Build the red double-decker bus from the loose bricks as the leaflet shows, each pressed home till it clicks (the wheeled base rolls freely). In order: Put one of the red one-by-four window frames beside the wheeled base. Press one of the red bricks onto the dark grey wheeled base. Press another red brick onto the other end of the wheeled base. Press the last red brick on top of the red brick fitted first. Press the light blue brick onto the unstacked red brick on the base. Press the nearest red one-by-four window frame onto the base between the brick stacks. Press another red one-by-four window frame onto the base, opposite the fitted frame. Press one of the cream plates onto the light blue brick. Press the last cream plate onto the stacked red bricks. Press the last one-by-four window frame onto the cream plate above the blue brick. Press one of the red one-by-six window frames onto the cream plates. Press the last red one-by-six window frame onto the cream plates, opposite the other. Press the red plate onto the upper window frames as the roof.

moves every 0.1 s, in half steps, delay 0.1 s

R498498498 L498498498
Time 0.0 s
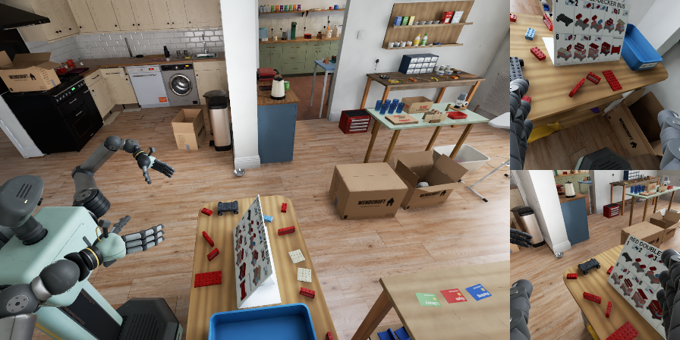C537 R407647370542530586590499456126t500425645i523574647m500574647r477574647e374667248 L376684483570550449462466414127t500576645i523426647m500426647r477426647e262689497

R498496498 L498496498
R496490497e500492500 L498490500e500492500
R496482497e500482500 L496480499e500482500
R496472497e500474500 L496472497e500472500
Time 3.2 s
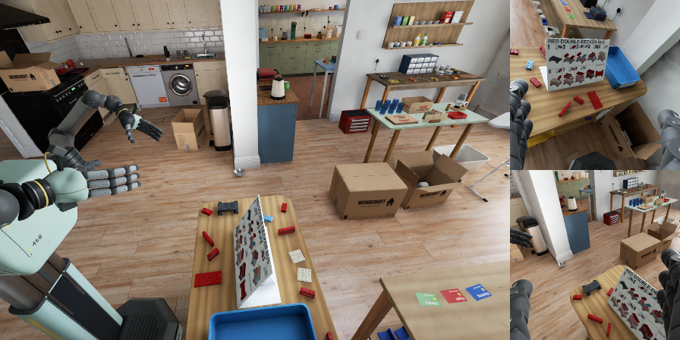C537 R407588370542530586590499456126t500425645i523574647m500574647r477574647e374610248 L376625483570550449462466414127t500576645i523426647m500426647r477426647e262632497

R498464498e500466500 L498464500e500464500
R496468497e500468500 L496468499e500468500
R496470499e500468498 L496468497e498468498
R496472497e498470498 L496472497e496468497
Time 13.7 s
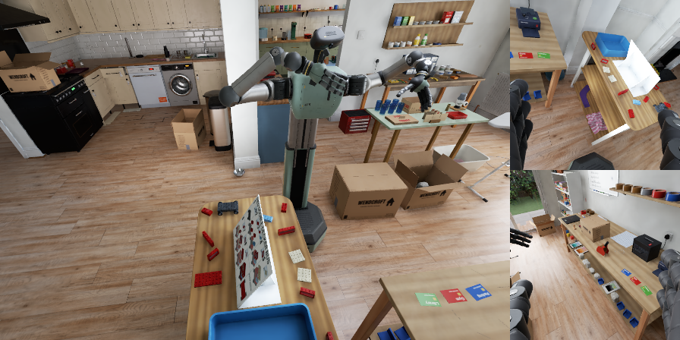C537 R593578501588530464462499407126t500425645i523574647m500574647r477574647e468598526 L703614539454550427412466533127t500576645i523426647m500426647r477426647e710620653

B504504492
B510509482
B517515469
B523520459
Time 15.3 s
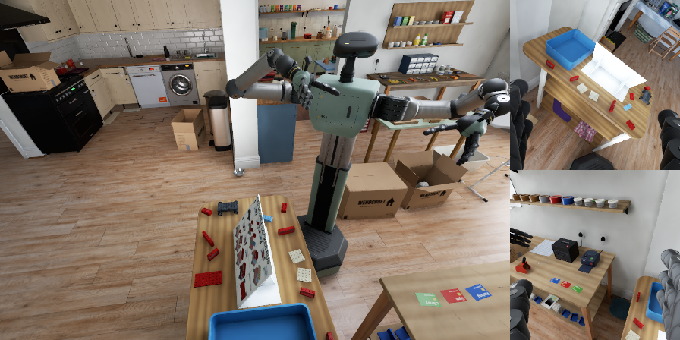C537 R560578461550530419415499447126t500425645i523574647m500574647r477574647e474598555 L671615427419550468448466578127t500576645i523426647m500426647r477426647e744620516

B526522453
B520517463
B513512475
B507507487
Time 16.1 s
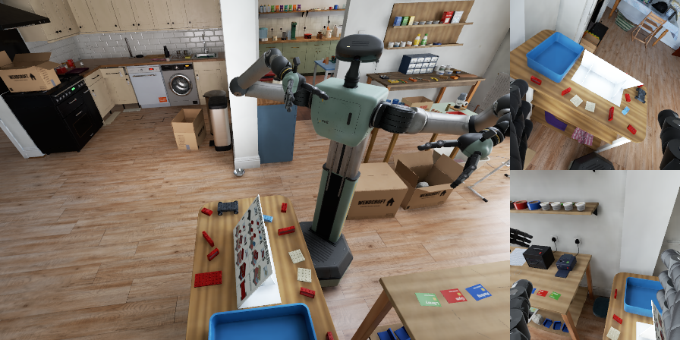C537 R547577455536530411407499462126t500425645i523574647m500574647r477574647e478598562 L651614403415550482462466586127t500576645i523426647m500426647r477426647e738620478

B503503495
B504503494
B504504493
B505504492
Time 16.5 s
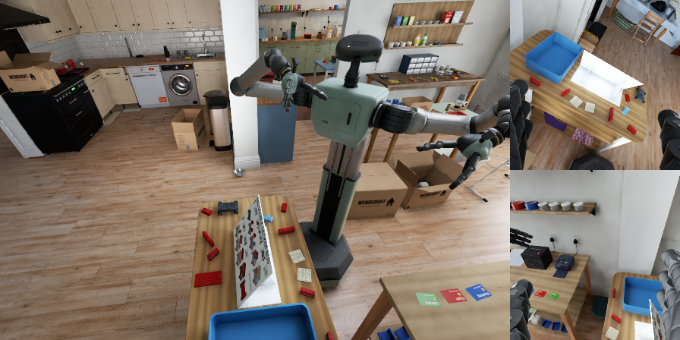C537 R546578454534530411407499464126t500425645i523574647m500574647r477574647e478598562 L649614401415550483463466587127t500576645i523426647m500426647r477426647e737620474

B505505490
B505505489
B506505489
B507506488
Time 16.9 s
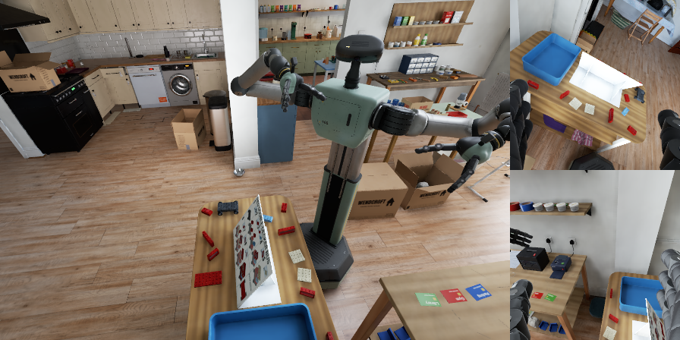C537 R544578454532530410406499467126t500425645i523574647m500574647r477574647e479598564 L645614397414550486466466588127t500576645i523426647m500426647r477426647e735620468

B507507487
B507507486
B507506487
B508507486
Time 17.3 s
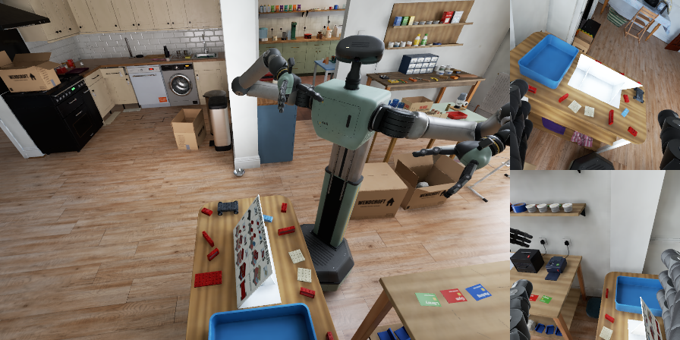C537 R540578452528530409405499470126t500425645i523574647m500574647r477574647e481598565 L640614392414550489469466589127t500576645i523426647m500426647r477426647e733620459

B508507485
B508507485
B508507485
B508508485
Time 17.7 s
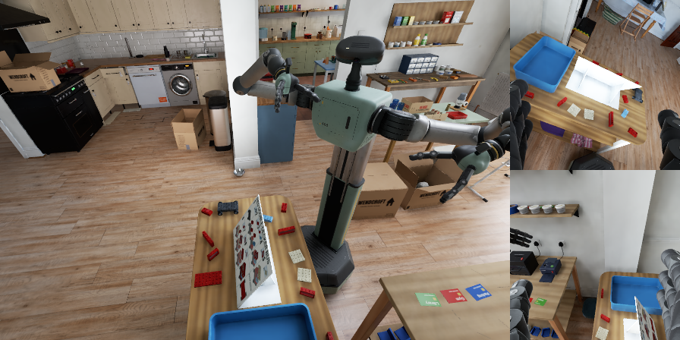C537 R537578452524530408403499474126t500425645i523574647m500574647r477574647e482598566 L633614387414550493473466590127t500576645i523426647m500426647r477426647e729620450

B508508485
B507507486
B507506486
B507506487
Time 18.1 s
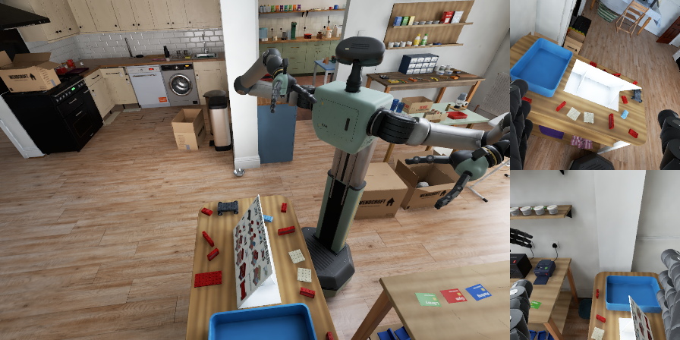C537 R533578450520530407402499479126t500425645i523574647m500574647r477574647e484598568 L627614381413550497477466591127t500576645i523426647m500426647r477426647e725620440

B507507487
B507506488
B506506489
B505505490
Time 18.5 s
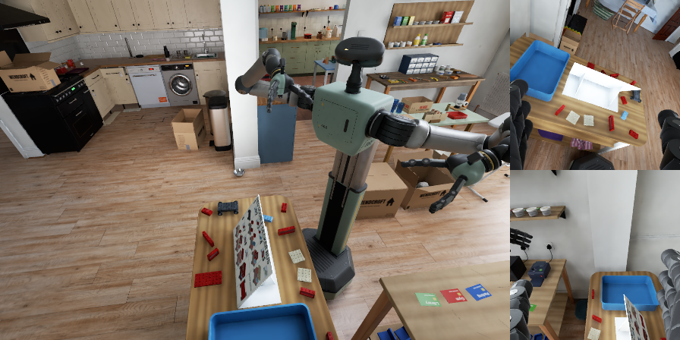C537 R530578450516530406402499483126t500425645i523574647m500574647r477574647e485598569 L621614378413550500481466592127t500576645i523426647m500426647r477426647e721620432

B505505490
B505504491
B504504493
B503503494
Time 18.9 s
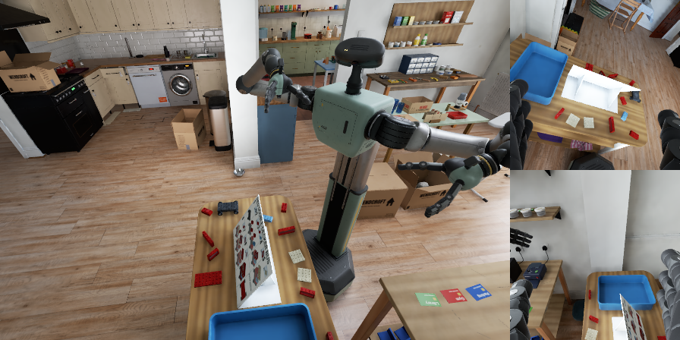C537 R528578450514530406401499486126t500425645i523574647m500574647r477574647e486598570 L616614374413550503483466593127t500576645i523426647m500426647r477426647e718620426

B502502495
B502501496
B501501498
hold
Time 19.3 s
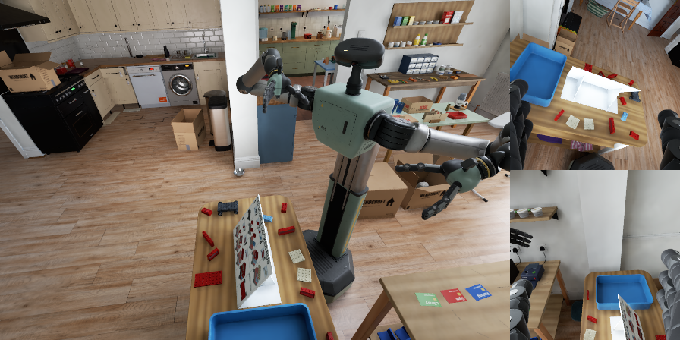C537 R526578449512530405401499487126t500425645i523574647m500574647r477574647e487598571 L614614373413550504485466593127t500576645i523426647m500426647r477426647e717620423

hold
hold
hold
hold
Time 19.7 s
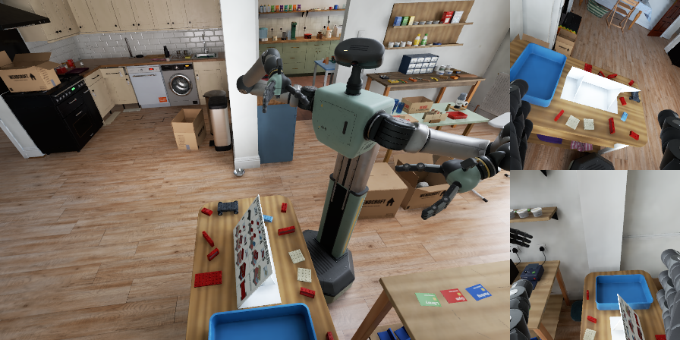C537 R526578450512530405401499487126t500425645i523574647m500574647r477574647e487598571 L614614373413550504485466593127t500576645i523426647m500426647r477426647e717620423

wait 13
Li500497499r500497499
Li500488494r500488494
Li500486493r500486493
Li500481489r500481489
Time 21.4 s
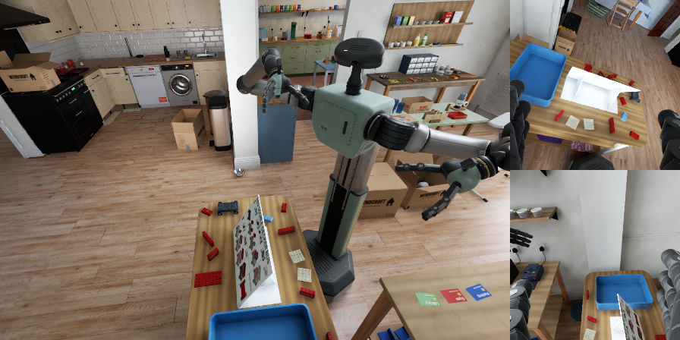C537 R526578450512530405401499487126t500425645i523574647m500574647r477574647e487598571 L614614373413550504485466593127t500576645i523420644m500426647r477420644e717620423

Li500484489r500484489
Li500487491r500487491
Li500491493r500491493
hold
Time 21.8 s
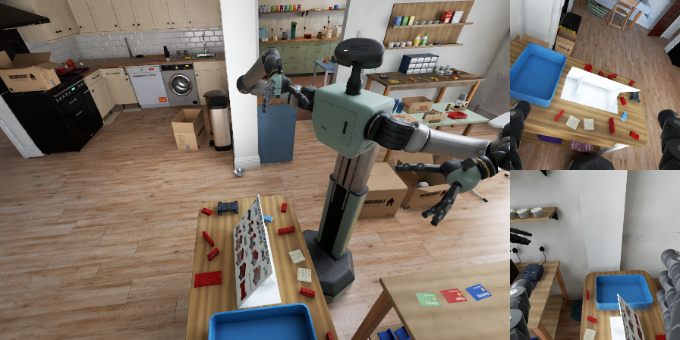C537 R526578450512530405401499487126t500425645i523574647m500574647r477574647e487598571 L614614373413550504485466593127t500576645i523402632m500426647r477402632e717620423

Li500497498r500497498
hold
L500498502502498500500
L498496500504498499500
L496496499507496497500i500499499r500499499
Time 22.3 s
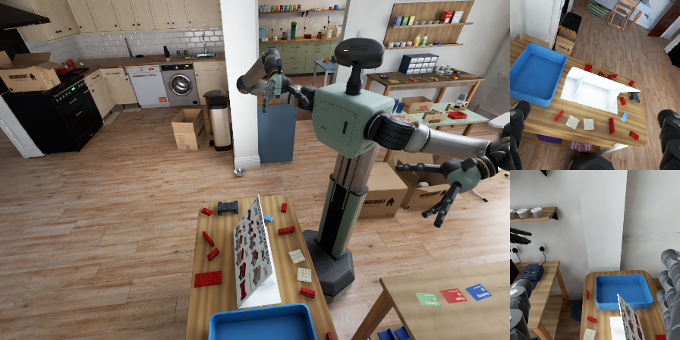C537 R526578450512530405401499487126t500425645i523574647m500574647r477574647e487598571 L614614373413550504484465593127t500576645i523398630m500426647r477398630e717620423

L494496497509494496500
L493496497511492496500e500482492
L491494494513490496500e500480490
L489494494515488495500e497480485
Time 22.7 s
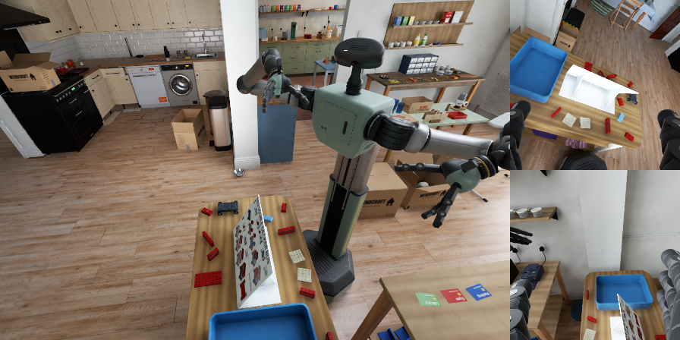C537 R526578449512530405401499487126t500425645i523574647m500574647r477574647e487598571 L612614371414552504480460589127t500576645i523399630m500426647r477399630e716617421

L487494493517488495500e497478483
L483494491520486494500e494474478
L482494488522484494500e492476476
L478494490524482492500e488470475
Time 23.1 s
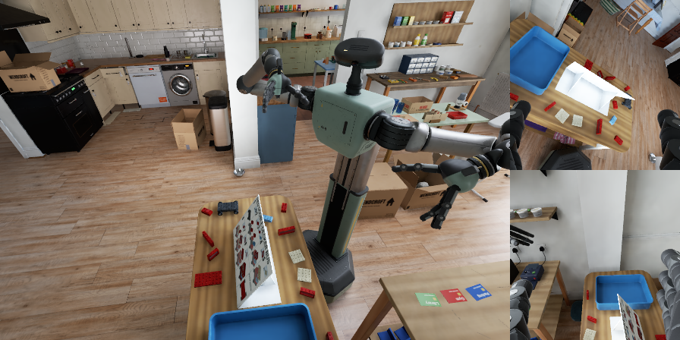C537 R526578450512530405401499487126t500425645i523574647m500574647r477574647e487598571 L609613369416555503470449581127t500576645i523399630m500426647r477399630e715612417

L476494489526480493500e489472473
L472494488528478493500e485472471
L468496488528478493500e484474466
L466498487530476494500e478474465
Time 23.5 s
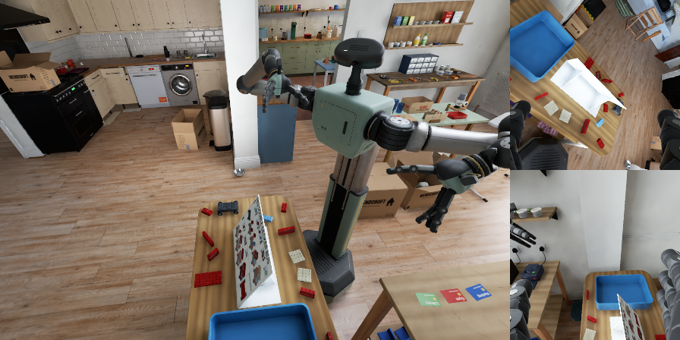C537 R526578449512530405401499487126t500425645i523574647m500574647r477574647e487598571 L603612366419559502456437564127t500576645i523399630m500426647r477399630e712606411

L461498488534474494500e476472465
L458500488536472495500e476472465
L455502489538470495500e471476462
L453504491540468495500e469482459
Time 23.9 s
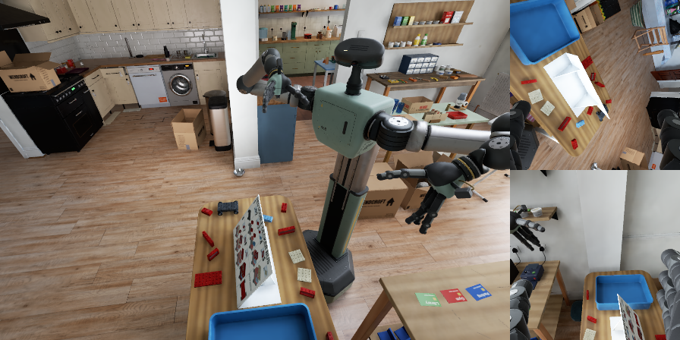C537 R526578449512530405401499487126t500425645i523574647m500574647r477574647e487598571 L595613362422562502443427537127t500576645i523399630m500426647r477399630e708600404

L451506490542468496500e467482459
L447510492544468496500e465484459
L444512493545466497500e461488458
L444516495547464497500e461498458
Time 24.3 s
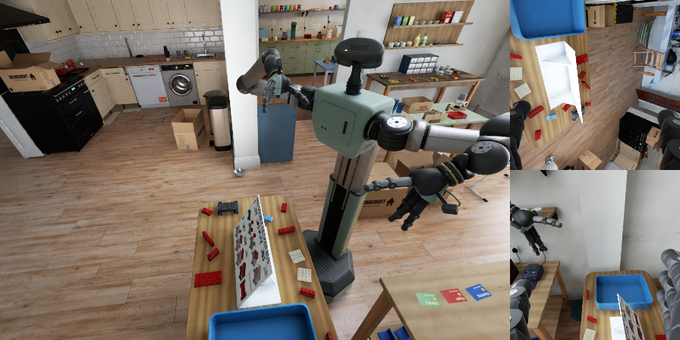C537 R526578449512530405401499487126t500425645i523574647m500574647r477574647e487598571 L584615359423564504436423498127t500576645i523399630m500426647r477399630e700596395

L442518497549462497500e459502457
L441520499551462498500e459504459
L441524501554460496500e457508459
L443528501556460497500e459514461
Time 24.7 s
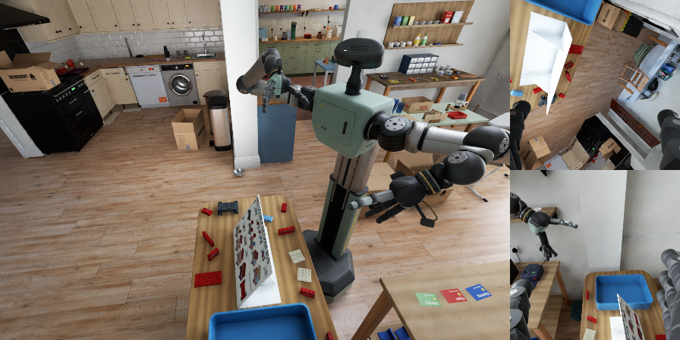C537 R526578449512530405401499487126t500425645i523574647m500574647r477574647e487598571 L571619358424564507441435453127t500576645i523399630m500426647r477399630e692596386

L443532501558458497500e456520463
L445534502560458497500e458528465
L449538502562456496500e459534468
L451538503564456496500e461540470
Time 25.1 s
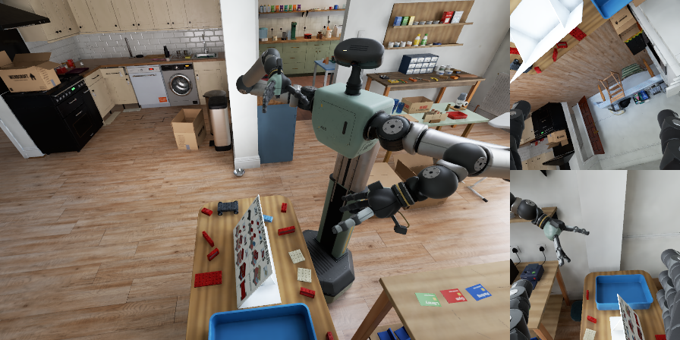C537 R526578449512530405401499487126t500425645i523574647m500574647r477574647e487598571 L558627357423562511460466415127t500576645i523399630m500426647r477399630e683600378

L453542503566456496500e462542474
L457544502566454496500e465542479
Re498504498 L461546503566454495500e469548482
L463548501568454495500e468556486
